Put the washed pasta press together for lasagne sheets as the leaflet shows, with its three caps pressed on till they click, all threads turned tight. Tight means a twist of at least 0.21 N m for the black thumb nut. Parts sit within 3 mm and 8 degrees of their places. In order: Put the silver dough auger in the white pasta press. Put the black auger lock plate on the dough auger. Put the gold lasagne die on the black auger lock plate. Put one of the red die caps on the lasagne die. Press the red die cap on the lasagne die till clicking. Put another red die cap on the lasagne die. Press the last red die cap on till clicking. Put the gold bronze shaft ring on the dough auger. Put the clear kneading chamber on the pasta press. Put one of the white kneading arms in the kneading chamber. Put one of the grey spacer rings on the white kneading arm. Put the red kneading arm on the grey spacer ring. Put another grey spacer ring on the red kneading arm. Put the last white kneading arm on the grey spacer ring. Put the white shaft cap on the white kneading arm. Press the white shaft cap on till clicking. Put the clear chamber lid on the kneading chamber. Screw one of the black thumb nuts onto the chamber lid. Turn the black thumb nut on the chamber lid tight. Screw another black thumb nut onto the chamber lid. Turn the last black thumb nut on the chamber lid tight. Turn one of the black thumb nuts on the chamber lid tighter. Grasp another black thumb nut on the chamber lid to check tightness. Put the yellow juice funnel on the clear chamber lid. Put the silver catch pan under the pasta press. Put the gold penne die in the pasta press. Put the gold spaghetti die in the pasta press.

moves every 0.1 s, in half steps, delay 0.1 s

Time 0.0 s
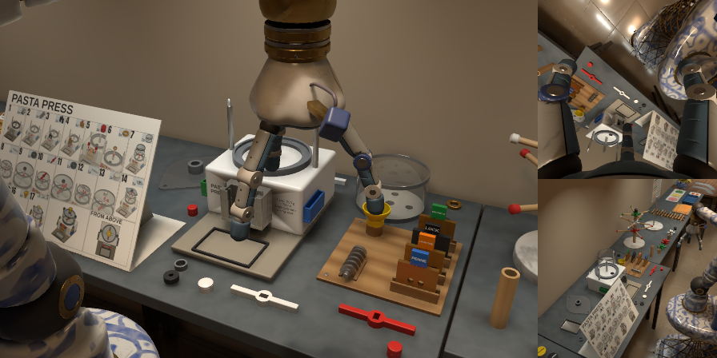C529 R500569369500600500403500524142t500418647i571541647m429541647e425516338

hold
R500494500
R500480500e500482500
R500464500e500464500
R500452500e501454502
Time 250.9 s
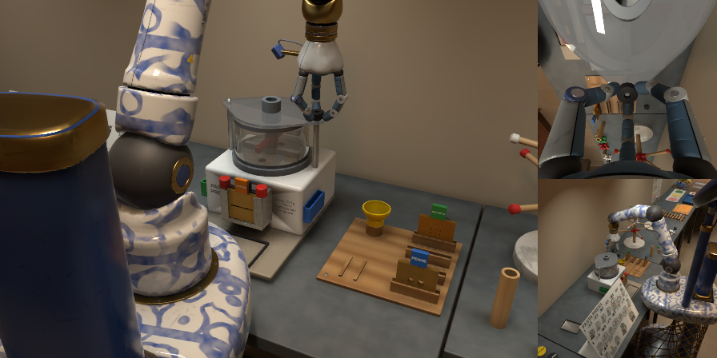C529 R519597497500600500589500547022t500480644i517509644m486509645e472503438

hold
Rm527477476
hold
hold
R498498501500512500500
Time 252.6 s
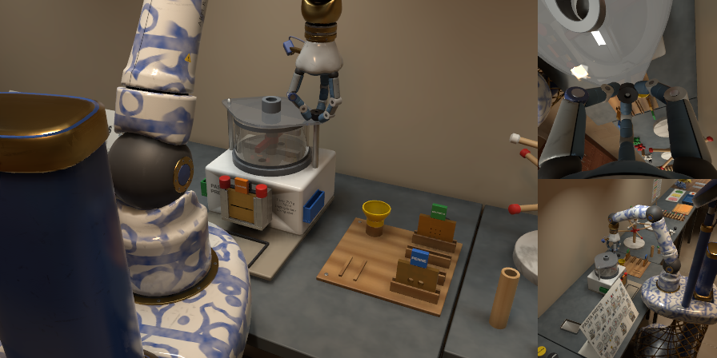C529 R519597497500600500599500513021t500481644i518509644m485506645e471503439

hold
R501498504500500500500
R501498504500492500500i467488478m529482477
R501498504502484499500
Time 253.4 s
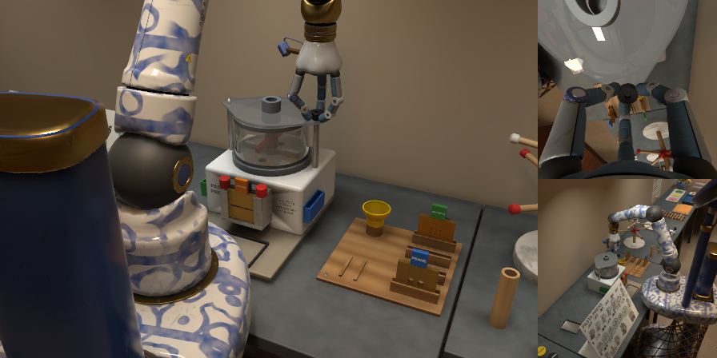C529 R519597497500600499595500530021t500481644i516512644m483504645e472503439

R501498502501470502500
R501498502500468500500i472482479m534488477
R501498502502464499500i473481479m535490476
R501498502502458499500i475480480m536492476
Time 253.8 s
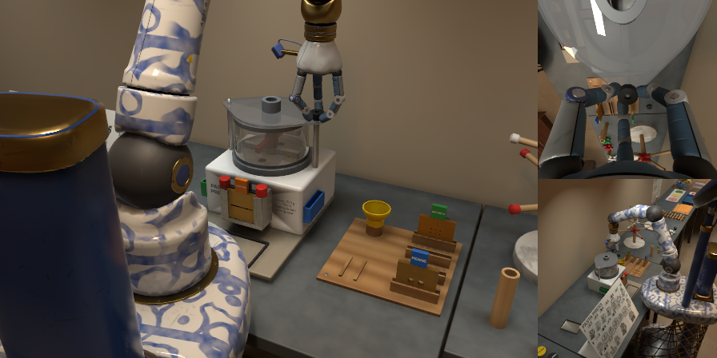C529 R519597497500600500586500550022t500482644i513514644m482502645e473503439

R503498500500448500500
R503498500500438500500i477477480m538495475
R503498500503414500500i478476480m539495475e516498488
R503498500503390500500
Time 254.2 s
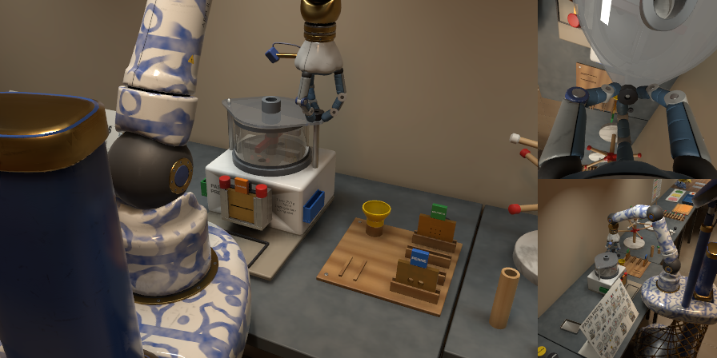C529 R519597497500600500560500580021t500482644i513514644m482502645e474503438

R501498502500378500500i476477479m538495475
R498498501500380500500
R497498500500378500500i469480477m534490476
R496498498501378502500
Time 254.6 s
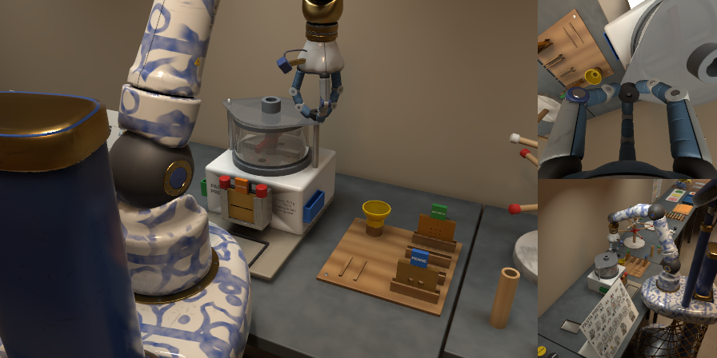C529 R520597498500600500468500595021t500482644i520510645m487509645e477503435

R496498498500378500500i468482478m532488477
R496498498500380500500
R496498495500378500500
R498498494500378500500t500521488i467481476
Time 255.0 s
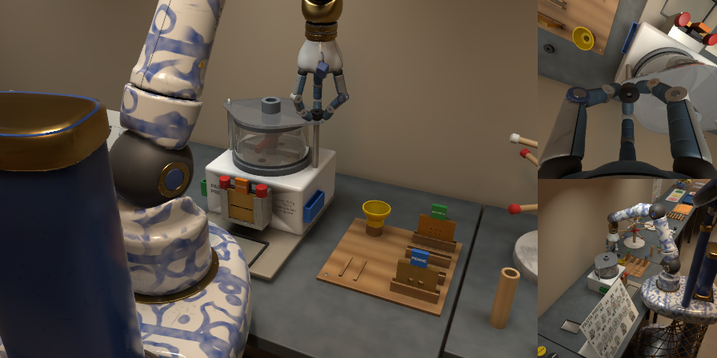C529 R519597498500600500407500536021t500483644i519510645m486509645e480503434

R498498494500378500500
R500498493500380500500
R501498492500378500500
R502498493500388500500
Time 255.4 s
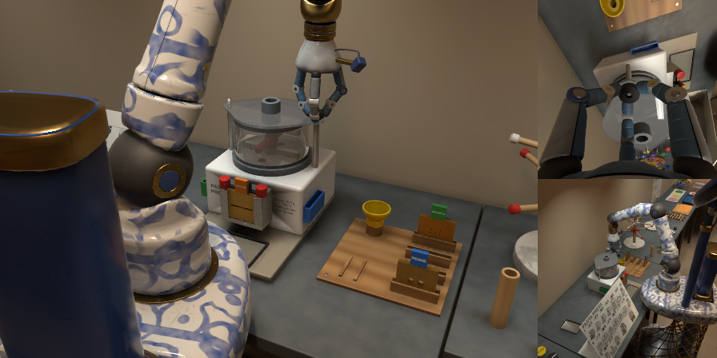C529 R518597499500600500408500460021t500483644i519511645m486508645e482503432

R504498492500430500500i467481476m534489476
R505498494500472500500
hold
hold
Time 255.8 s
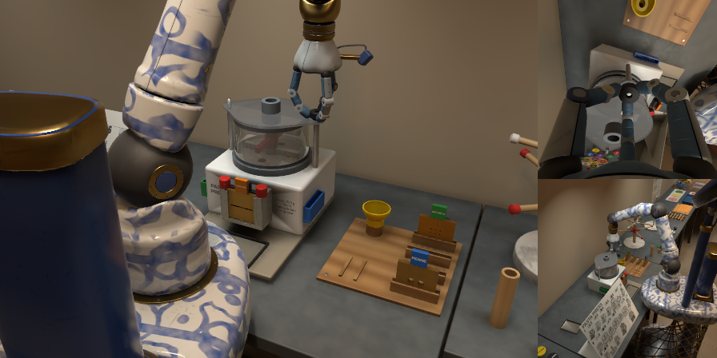C529 R518597498500600500434500425021t500483644i519511645m486508645e484503431

Rt500515492i474485483m525489484
R505498494500500500500t500505498i490494496m510497496
Rt500499500i500500501m500501500
Ri501501500m500501500
Rt500499499i502501499m500501499
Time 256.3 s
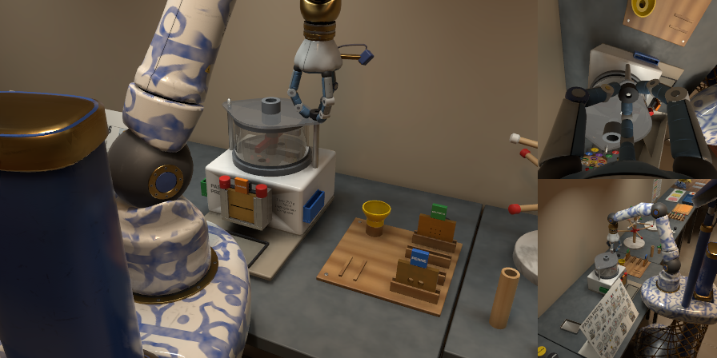C529 R518597498499600500434500425025t500480645i519511646m483509646e484503431

Rt500499500i502501500m501501499
Rt500499500
R502500496499510498500i500499500m503501499
R500500497499548498500i499499500
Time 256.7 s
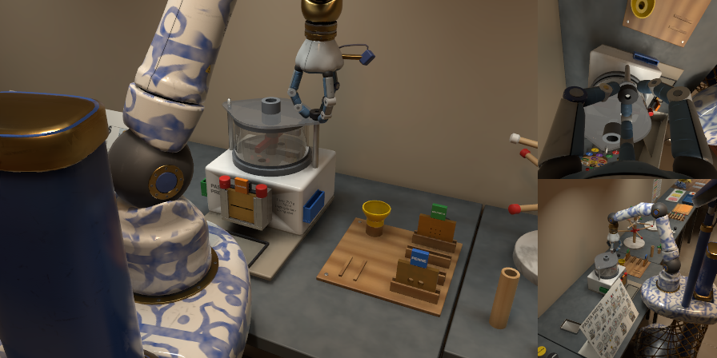C529 R519597498500600500432500427029t500479645i521512645m480510646e484503431

R499500498500590500500m505501499
R498500501500610500500t500501499m505500498
R500500500500614500500
R500500500500616500500
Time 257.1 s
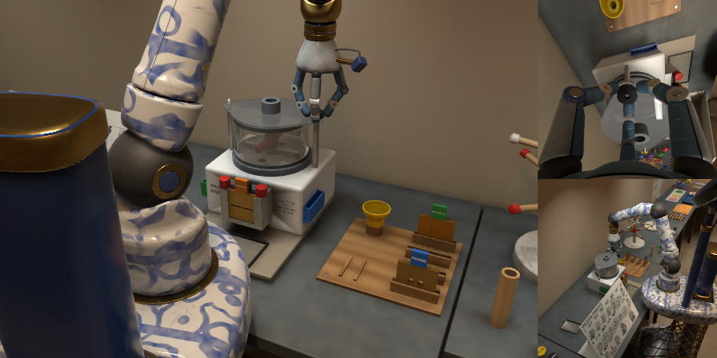C529 R519597498500600500402500479027t500479644i520511645m484512645e482503432

R499500498499616498500m501497499
R500500500497614500500m501496499
R500500500498612501500m501495499
R499500498500614500500
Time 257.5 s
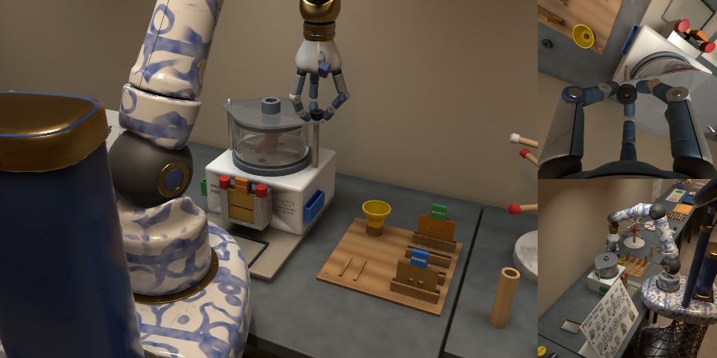C529 R518597498500600500419500558027t500478644i520511645m484513645e479503434

R499500498500614500500m500494499
R497500500500616500500t500502500
R498500501500614500500m500494499
R500498500498614501500m501494499
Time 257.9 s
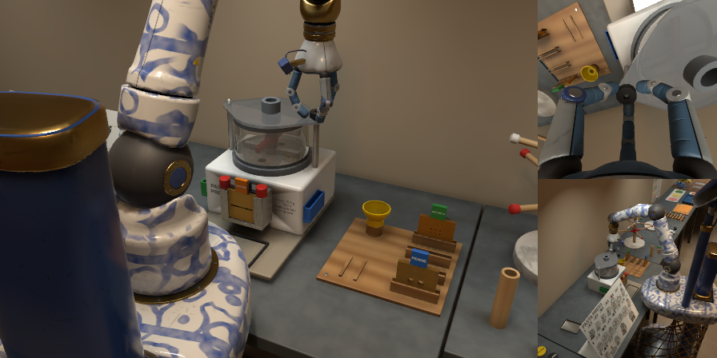C529 R518597498500600500498500600028t500478645i520511645m483512645e476502436

R500500500498614501500m501494499
R500500500500614500500t500503499
R499500498499616498500m502494499
R497500500500614500500t500503498m502493498
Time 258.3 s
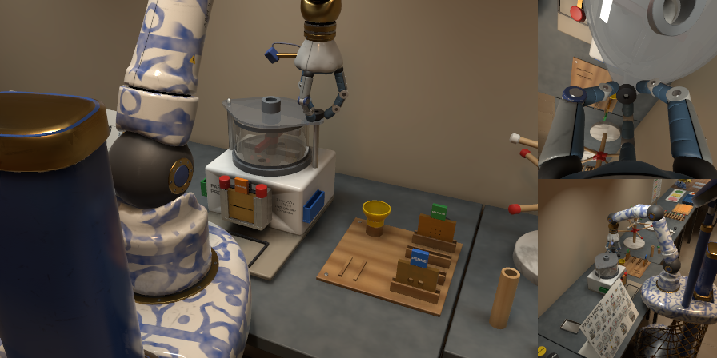C529 R519597498500600500573500569028t500479645i520511645m482511646e473502438

R498500501500614500500
R498500501500614500500
R498500501498616501500t500503499
R498500501498616501500m503492498
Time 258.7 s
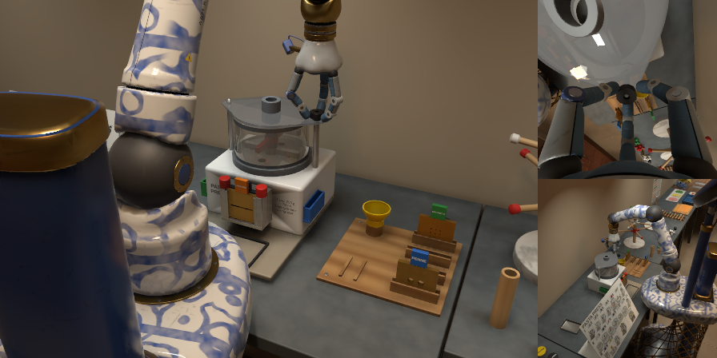C529 R519597498500600500600500492028t500479644i520511645m481510645e471503440

R500500503500614500500
R501500502499614498500
R500500503499614498500m504495497
R500500503499614498500m504494497
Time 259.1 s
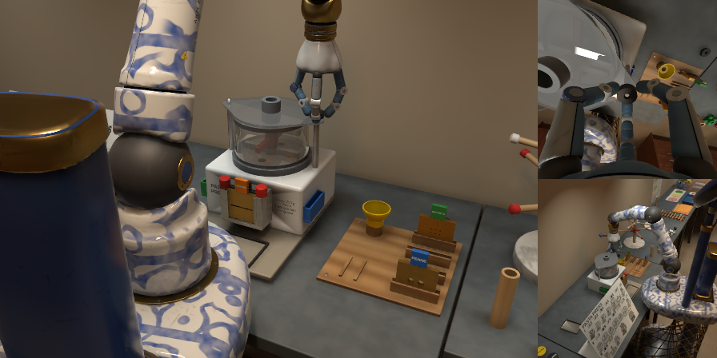C529 R518597498500600500562500422026t500479644i520511645m482508645e468503442

R501500502500616500500t500496502i500500501m501500500
R503500500500616500500t500495502i498499501m499502501e492502506
R501500502500606500500t500495502m498501501
R501500502499568498500i497498500
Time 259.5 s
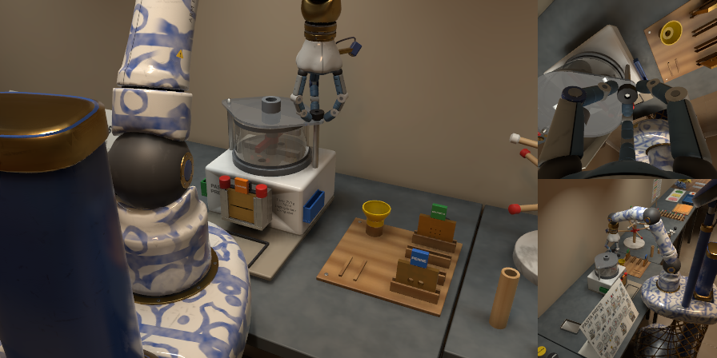C529 R519597498500600500485500401030t500475646i519511646m481511646e466504444

R498500501499526498500i496498501
Ri499500500
R500500500500492500500t500504499i495498498m504498499
R500500500501450502500t500507498i492496496m508496497
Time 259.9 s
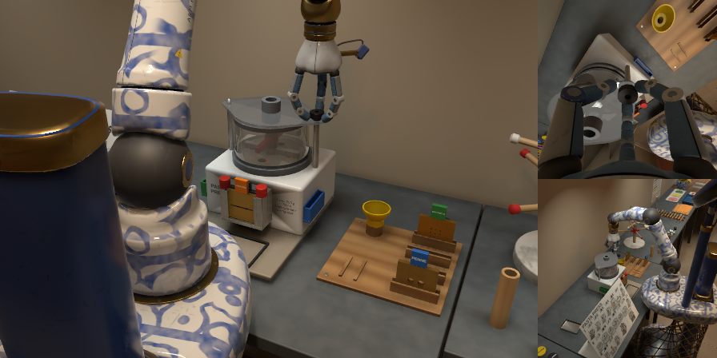C529 R519597498500600500476500403029t500475646i518510647m481511646e466504444

R500500500501406502500t500505499i493497497m506497498
R501500502500384500500t500503499i493496496m507497497
R501498502502382499500t500502499i492493496m509499497
R500498503503378500500t500503498i492491495m511499496
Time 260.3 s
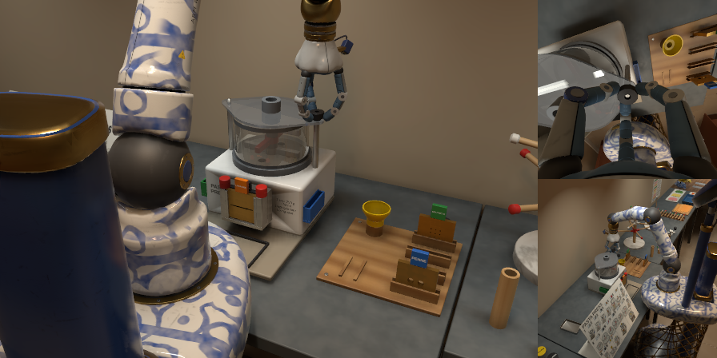C529 R519597498500600500549499413025t500479645i516512646m481507646e468503442

R500498503501380502500t500504498i491490494m513499495
R500498503500378500500t500505498i490489494m514498494
R500498503502380499500
R498498501503380500500m514498494
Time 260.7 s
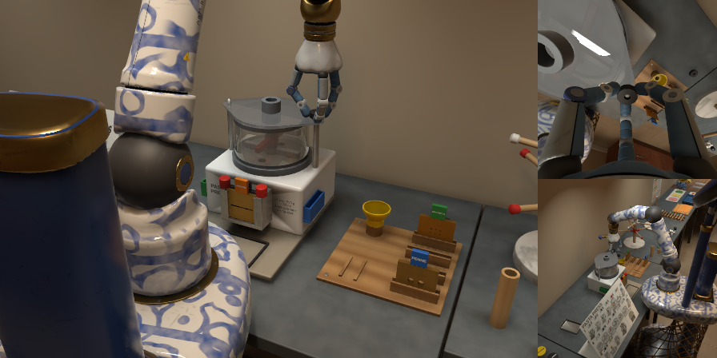C529 R519597498501600500598499481024t500480645i516511646m482507645e471503440

R497498502501380502500m514499494
R497498502500378500500
R497498502500380500500
R497498502501380502500
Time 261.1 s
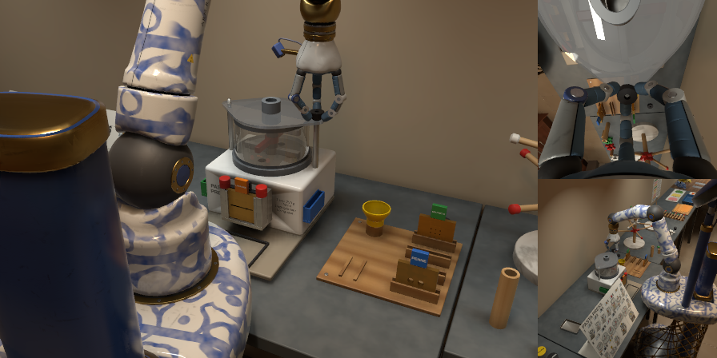C529 R519597498501600500584499555024t500480645i516511646m482507645e473502438

R497498502501380502500m514500495
R497498500500380500500
R497498500500380500500
R497498500500378500500
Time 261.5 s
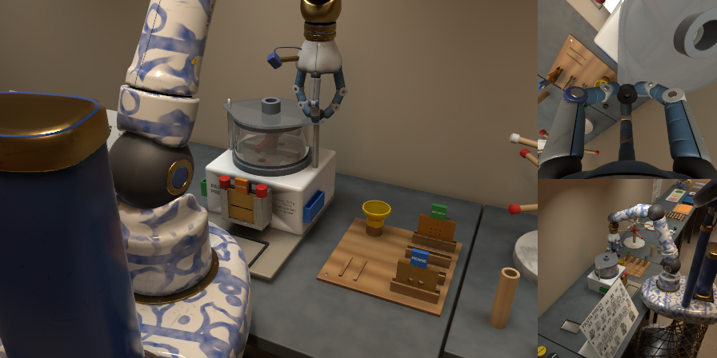C529 R519597498500600500513500599024t500479645i516510646m482508645e475502436

R497498500500378500500
R497498500500380500500
R499498498500380500500
R499498498500378500500
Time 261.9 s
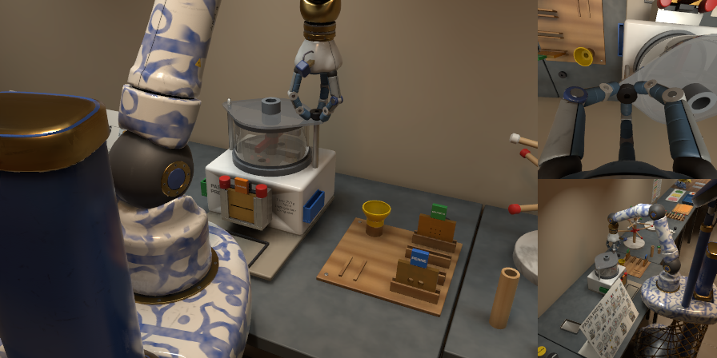C529 R519597498500600500424500565023t500479645i517509646m483508645e478502434

R499498498500380500500
R499498498500382500500
R500498497500380500500
R502498499501380502500
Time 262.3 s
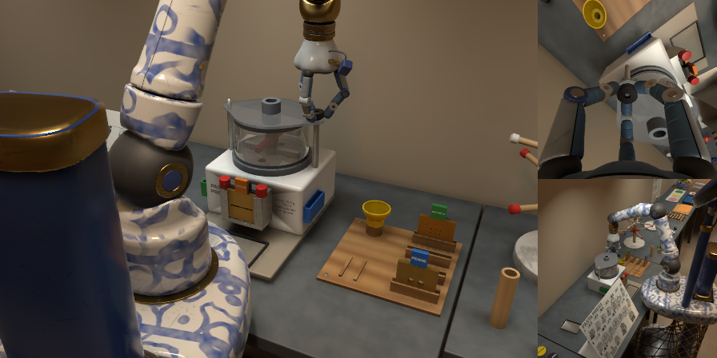C529 R518597498500600500401500485024t500479645i517509646m483508645e481503432

R502498499501386502500
R502498499500428500500
R502498499500472500500i487492493
hold
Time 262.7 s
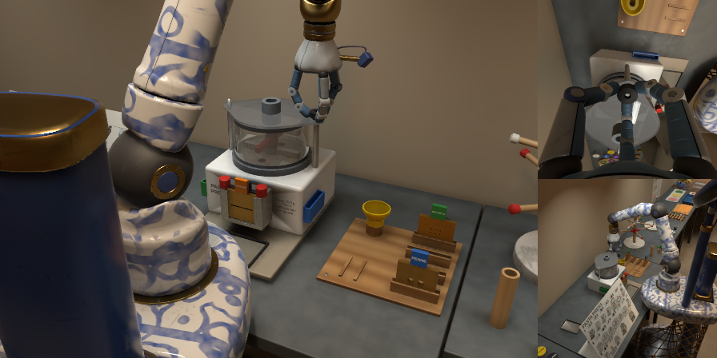C529 R518597498500600500424500436024t500479645i518509646m483509645e483503431

hold
R502498499500500500500t500504498i490494495m509498496
Rt500501500i497498499m503500499
Rt500499500i501500500m500501500
R502498499500510500500t500499500i501500500m499501500
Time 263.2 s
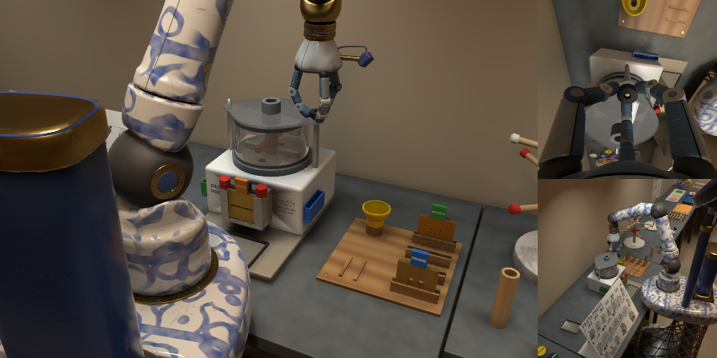C529 R518597498500600500424500435024t500479645i518510646m483509645e483503431

R502498499500550500500t500498500i502500500m499501500
R500500500499592498500t500498500i502501500m499501500
R498500501499614498500
R498500501500620500500t500501500m500500499
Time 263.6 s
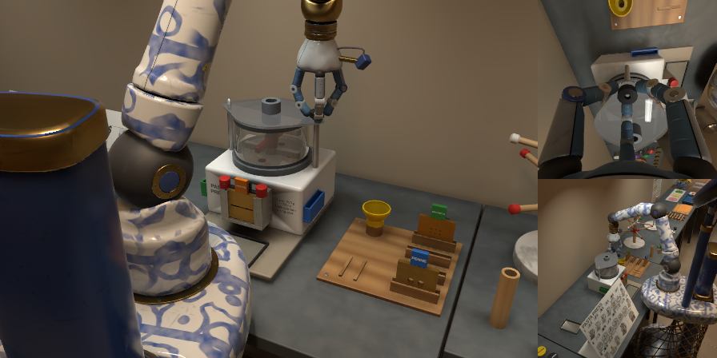C529 R519597498500600500407500464029t500477645i520511647m480510646e482503432

R499500498500622500500
R499500498500622500500t500500501i502501500m498501500
R498500501500620500500t500498501m498502501
R500498500498620501500i502501500m498502501
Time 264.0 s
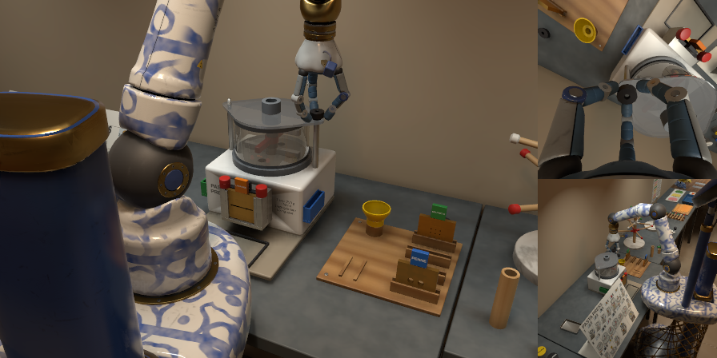C529 R518597498500600500413500549030t500477645i521512647m480511645e479502434

R500498500498620501500
R500500500499620498500t500499500i501501500m499501500
R498500501499620498500t500498500m499501500
R498500501500620500500
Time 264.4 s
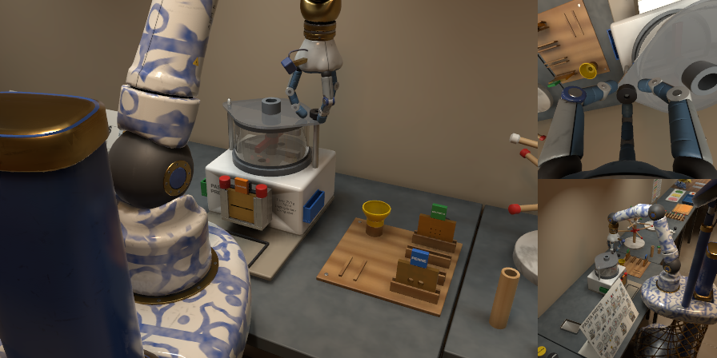C529 R518597498500600500492500600035t500475646i523513647m478512646e475502436

R501500502500620500500
R500500500500620500500t500500501
R500500500498620501500
R500500500498620501500
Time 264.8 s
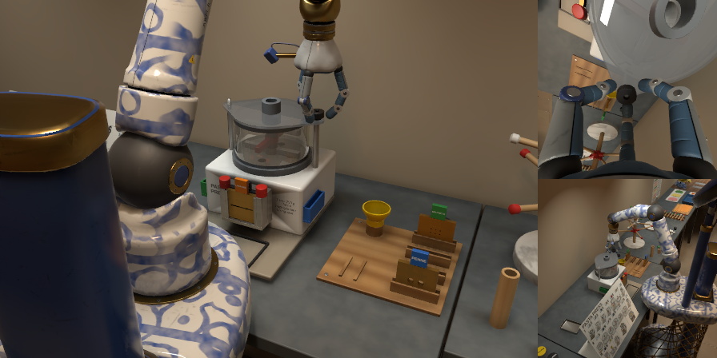C529 R518597498500600500563500578036t500474646i523513647m478513646e473502438

R503500500500620500500e494500505
R501500502499620498500
R502500499499620498500
R500500500500620500500
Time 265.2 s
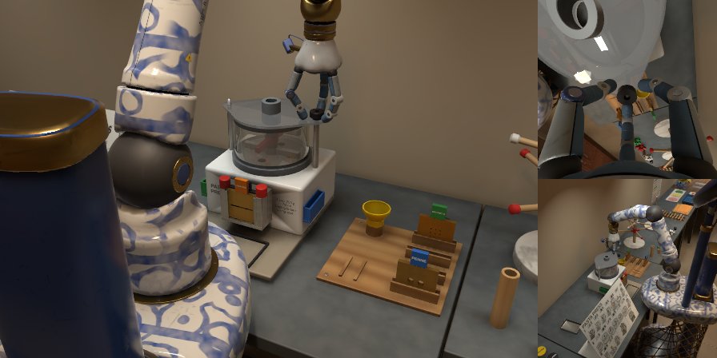C529 R519597498500600500600500491036t500474647i523513647m478513646e471503440

R500500500500622500500
R502500499500620500500
R500500500499620498500
R500500500497620500500t500504500i497499500m502499501
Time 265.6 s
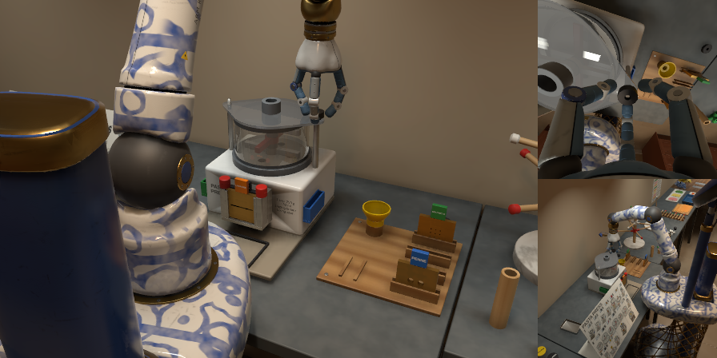C529 R519597498500600500565500424036t500474647i523513647m478513646e469503441

R500500500498620501500t500506500i496498500m503498501
R500500500500614500500t500506500i496497500m504498500
R499500498499572498500t500506500i496497500m505497500
R500500500499528498500t500501500i496497500m505497500
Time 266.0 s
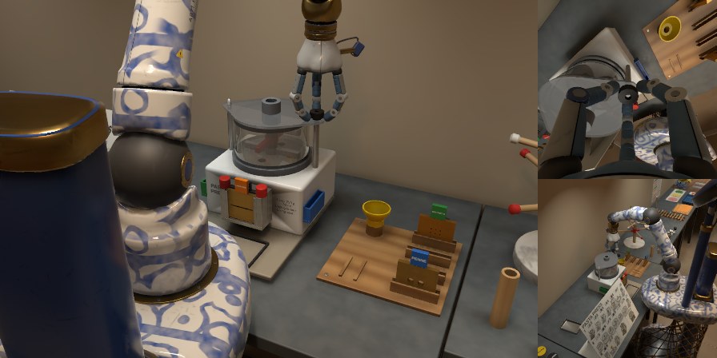C529 R519597498500600500486500401028t500479647i520511647m480512647e466504444

Ri499500500m505497500
R502502499500492500500t500505498i495498498m504498498
R502502499500450500500t500510496i491496495m509495495
R502502499500406500500t500513495i486493493m514493493
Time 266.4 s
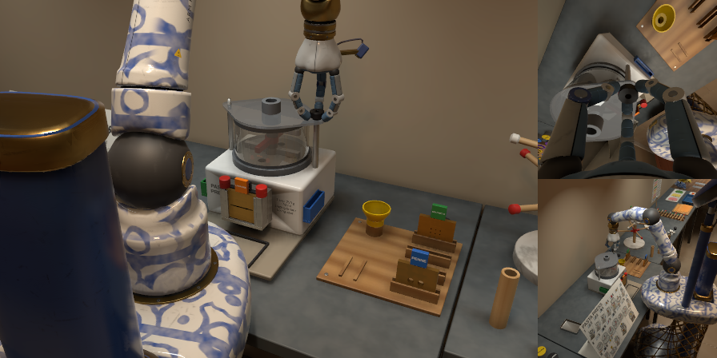C529 R519597498500600500476500403025t500480647i519510647m482510648e465504444

R500500500501384502500t500513494i486491493m515493492
R500500500501378502500m516493492
R500500500502378499500t500512495i488491494
R502498499502378499500
